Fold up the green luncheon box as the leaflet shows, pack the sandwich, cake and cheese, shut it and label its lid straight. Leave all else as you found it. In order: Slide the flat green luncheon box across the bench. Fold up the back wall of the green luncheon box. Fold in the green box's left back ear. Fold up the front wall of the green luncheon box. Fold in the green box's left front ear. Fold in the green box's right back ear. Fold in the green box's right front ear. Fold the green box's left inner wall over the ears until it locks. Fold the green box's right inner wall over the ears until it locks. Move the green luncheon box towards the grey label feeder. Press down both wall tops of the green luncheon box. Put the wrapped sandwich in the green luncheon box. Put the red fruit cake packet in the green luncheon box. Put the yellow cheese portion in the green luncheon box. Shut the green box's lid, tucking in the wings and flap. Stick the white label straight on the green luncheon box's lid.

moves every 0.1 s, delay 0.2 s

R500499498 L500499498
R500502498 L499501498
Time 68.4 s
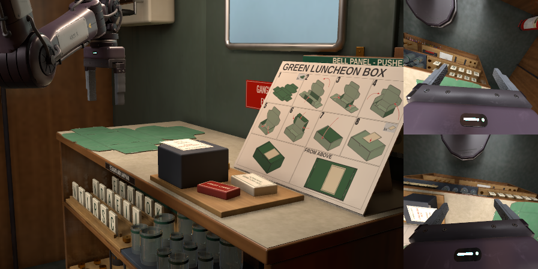C510 R441536548500600500430500572110e423508463 L354529617500600500431500572110e300420583

R500509499e500508502 L499508498e502508501
R500517499e500517502 L500516498e502517501
R500522499e500521502 L500522498e503521502
R500523499e500520501 L500523499e504520502
R500522498e500520501 L500521499e503519502
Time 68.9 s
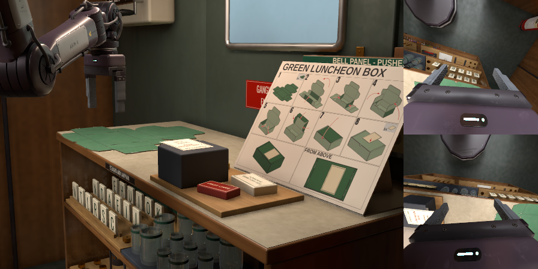C510 R441541548500600500430500572110e423512462 L354534617500600500431500572110e301424583

R500517498e501519502 L499516498e501519500
R500509498e501516504 L499508498e499515499
hold
hold
hold
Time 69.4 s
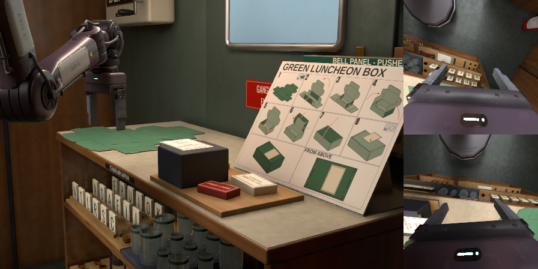C510 R441551548500600500430500572110e423523462 L354544617500600500431500572110e300435583

L499500498
hold
B501502499
B502507498
B504514495
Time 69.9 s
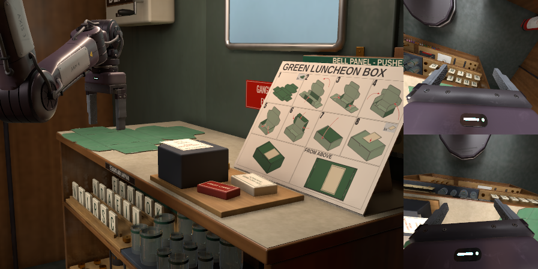C510 R441551548500600500430500572110e423523463 L354544617500600500431500572110e300435583

B506521493
B509528490
R499500501 B511535488
B513540486
B514545485
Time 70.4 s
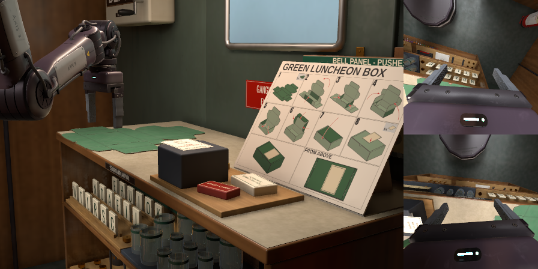C510 R438551555500600500432500574110e419523470 L353544627500600500433500574110e299435593

B515548484
B516551482
B517553481
B518555481
B518555481
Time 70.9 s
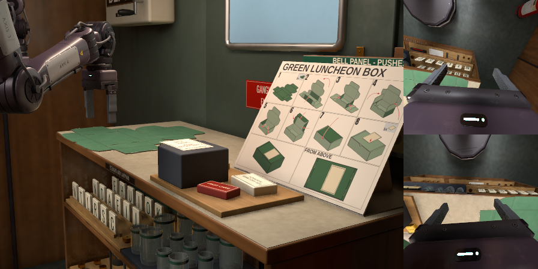C510 R431551576500600500437500578110e407523490 L351544653500600500438500578110e295435620

B517554482
B517553482
B516550483
B514546484
B513541486
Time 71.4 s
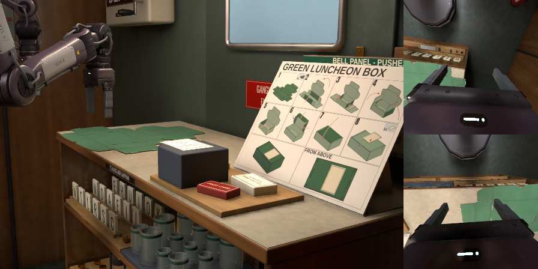C510 R426551599500600500443500582110e395523516 L351544682500600500443500582110e293435654

B511536487
B509530489
B507523492
B506516495
B503509497
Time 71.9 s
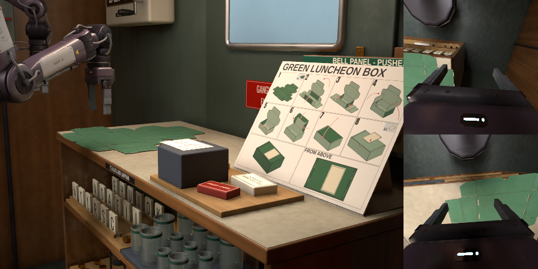C510 R423551615500600500447500585110e388523534 L352544702500600500447500585110e293435678

hold
hold
hold
hold
hold
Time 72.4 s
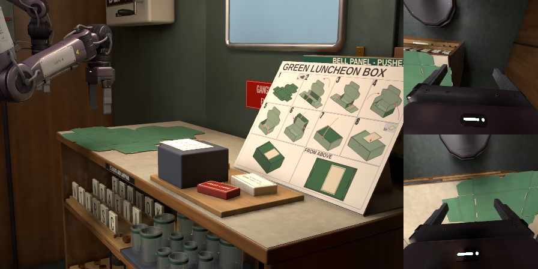C510 R423551617500600500448500585110e387523538 L353544704500600500448500586110e293435683

hold
hold
hold
hold
hold
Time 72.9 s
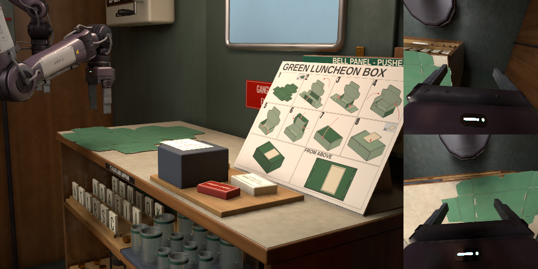C510 R423551618500600500448500585110e387523539 L353544705500600500448500585110e293435683

R500499499
R502497503501500498500
R507494509503500494500
R512490515504499489500
R517485522506498484500
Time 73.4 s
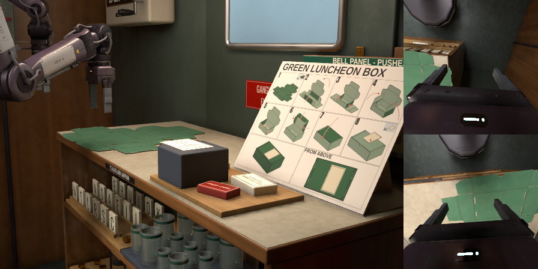C510 R423550619502600501448500585110e387523539 L353544705500600500448500585110e293435683

R520479529510498481500
R520475535512497479500
R517473539514495478500
R514473540516493478500
R510475539517491480500e538479500
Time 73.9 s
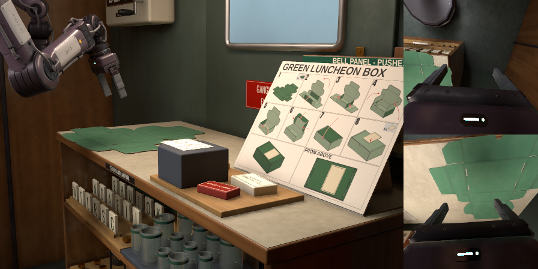C510 R433540635535592518445505583110e401519540 L353544705500600500448500585110e293435683

R506480535517489482500e541473499
R502489528515487486500e542469497
R503499519511486490500e540465495
R506509509507487495500e537463493
R511518497504489499500e534461491
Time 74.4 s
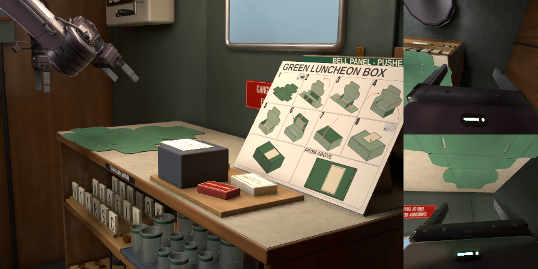C510 R437530655555567550431503572110e423506539 L353544705500600500448500585110e293435683

R517524485500491502500e530460489
R524526474496494504500e526460488
R530527465494498506500e521462488
R533525459492502507500e517465487
R532520458492504507500e512469489
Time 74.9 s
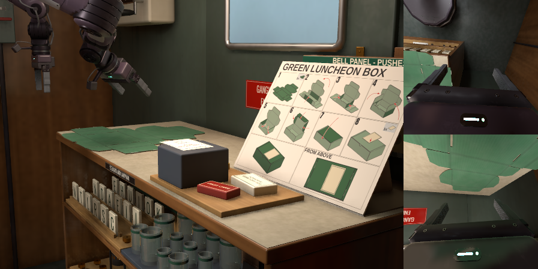C510 R447542649546566559420501560110e441484533 L353544705500600500448500585110e293435683

R530515459493506507500e509474490
R526511462493506506500e507477492
R521507469494506505500e505483494
R514504478497505503500e502490497
R507502488498502502500e501495499
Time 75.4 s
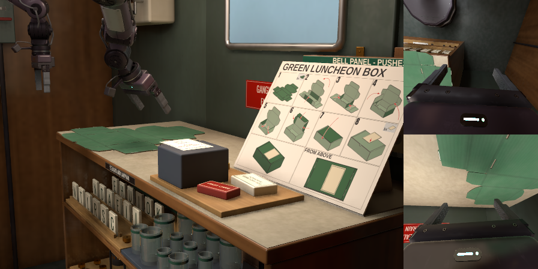C510 R464552627541579546426500567110e448467526 L353544705500600500448500585110e293435683

R502500495
hold
hold
hold
hold
hold
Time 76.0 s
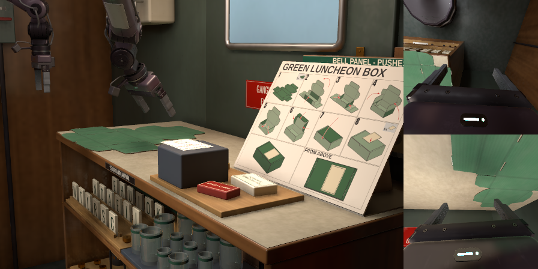C510 R467553623541581542428500569110e448464524 L353544705500600500448500585110e293435683

R499499498
R498498498
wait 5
L498499500
L497499502501499499500
L496500503501498498500e497500499
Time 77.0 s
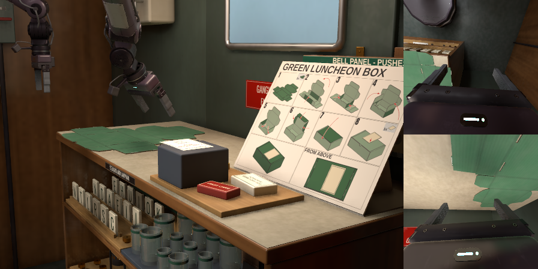C510 R466553623541581542428500569110e449464524 L353544705500600500448500585110e293435683

L496500504501497497500e498500499
L495500505501497497500e497502499
L495501505502497497500e493502498
L495502506502497497500e493504498
L496503506501496496500e492506498
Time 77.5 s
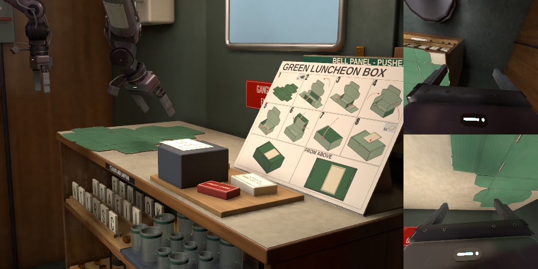C510 R466553623541581542428500569110e449464524 L351545707504600501445501583110e290436682

L496504505501496495500e492508498
L497506504502496495500e492508498
L499508502501496495500e490514498
R500500498 L501508501501496494500e491517498
L505509499501497494500e491517498
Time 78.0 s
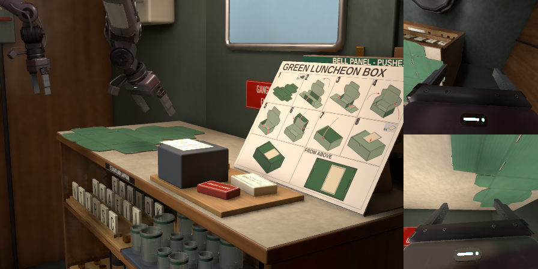C510 R466552623541581542428500569110e449464524 L350548711511599504439504579110e285439680

L508511497501498494500e494519499
L511512496501498494500e494523499
L515512495500498493500e497524501
L519512493500499493500e501522501
L522511492501500493500
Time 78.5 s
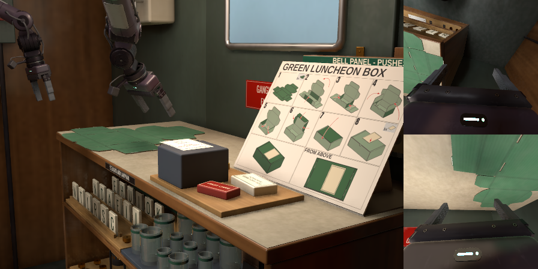C510 R466553623541581542428500569110e449465524 L354554711522597506436510576110e280447679

L525511491501501494500
L528509490501502494500e508522503
L530507489502503494500e512516505
L532504490503503494500e513513505
L533503490503504494500e517513506
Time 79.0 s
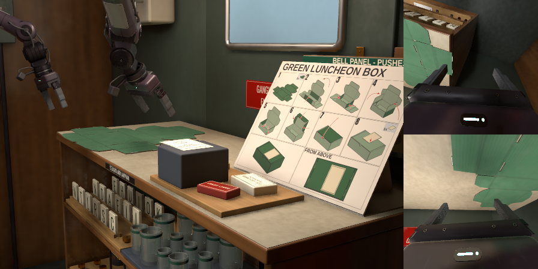C510 R466553623541581542428500569110e449464524 L367561708534594506438517576110e282458680

L533501490503504495500e518511506
L533498491504505495500e519508506
L531497491504505496500e519506506
L529495494505505496500e520503506
L528494495506505497500e520500506
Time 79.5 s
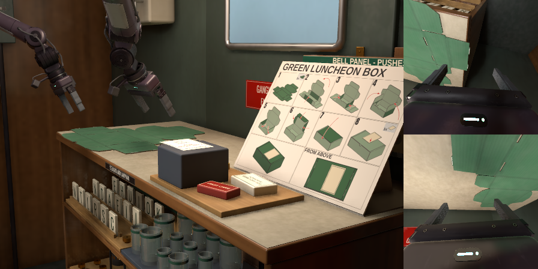C510 R467553623541581542428500569110e449464524 L385563703544590509446519582110e290463683

L526492497506505497500e520497506
L523491498506504497500e519497505
L520491499506504498500e517497504
L518491500506504498500e518495504
L516490502506503498500e516493504
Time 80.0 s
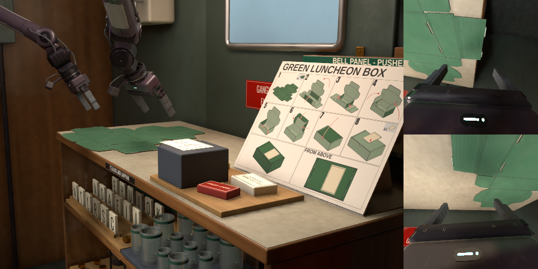C510 R466553623541581542428500569110e449464524 L400560702550586514455513588110e300462686

L514490502505503499500e514494503
L512491502505503499500e513495502
L510492502505502499500e511494502
L507493502504502499500e511497501
L505494502e508497501
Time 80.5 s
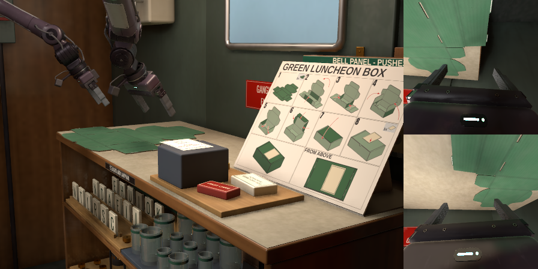C510 R467553623541581542428500569110e449464524 L409555703553582519461504592110e306459687

L503495501502501500500e507497501
L502496500
hold
hold
hold
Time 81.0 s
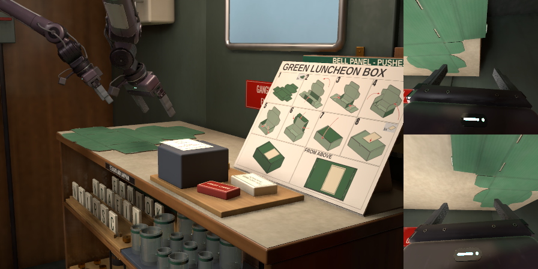C510 R466553623541581542428500569110e449464524 L412553705554581521463500593110e309457688

hold
hold
L499499498
L498498497
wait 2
L500499499
R500500499500501500460 L500500499500500500460
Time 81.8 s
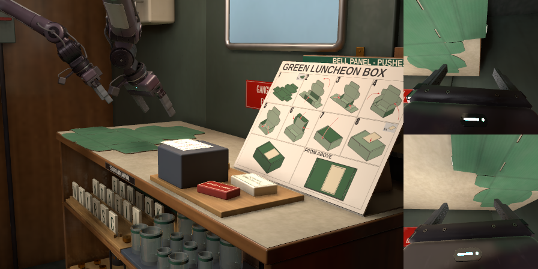C510 R466553623541581542428500569110e449464524 L412553704554581522463500593110e308457688

R500506500499501501460 L501506498500499501460
R501512500498501502460 L503512498499499502460
R501515501498502502500 L504515499499499503500
R502516501498502502460 L504516499499499503460
R501517500498502503460 L504516498499498504460
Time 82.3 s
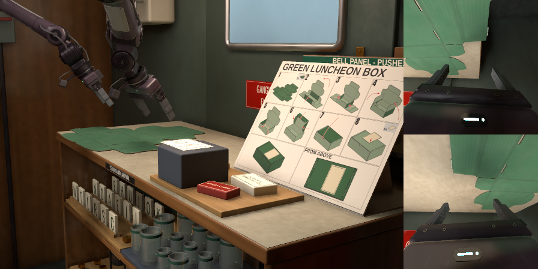C510 R467556623540583540429500571099e448466526 L413557704552583521462500593095e311458688

R501516500498502503460e496507514 L503515498499498504460
R501516500498501503460e496505515 L503514499499499503460
R502515501498502502460 L503516499498499503460
R501515501497502502466 L504515499498499503470
R501516500497502503500 L504515499499498503500
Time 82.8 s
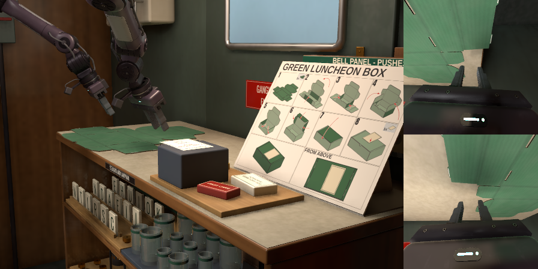C510 R468565624537586535431500573034e446470532 L415565704547586521460500591030e320461688

R501516500498502503500 L504515498499498503500e522506496
R501515501498502502500 L503515498499499504500
R499514499 L501513498
R497512499500500501500 L498512496
R493507500 L498507492
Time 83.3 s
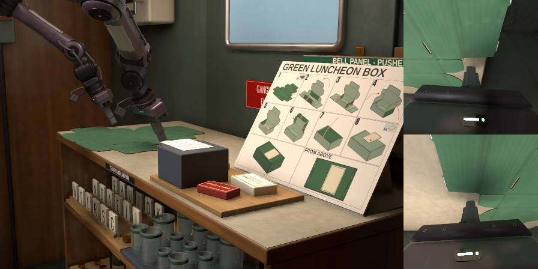C510 R469575626534589529435500576000e443475538 L417575704540590519457500590000e329465686

R490501502 L500501487
R490501491 L500500479
R492501477 L499501471
R496501467e508495477 L498501466
R497501464499501500500e507494477 L499501463
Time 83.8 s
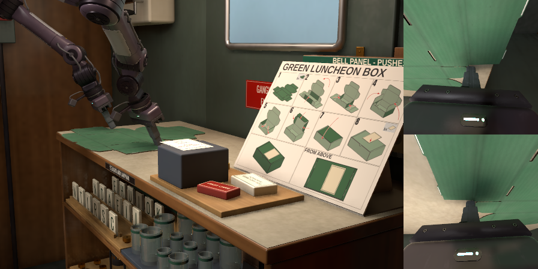C510 R465577624534589530434500575000e442477538 L417578699540589520457499590000e330467685

R498501463e505497476 L499501462499502500500
R497501465e504497475 L500501464
R497501466500501501500e503496475 L499501465
R497501467e502496476 L498501465
R497501467e501496477 L499501465499502501500
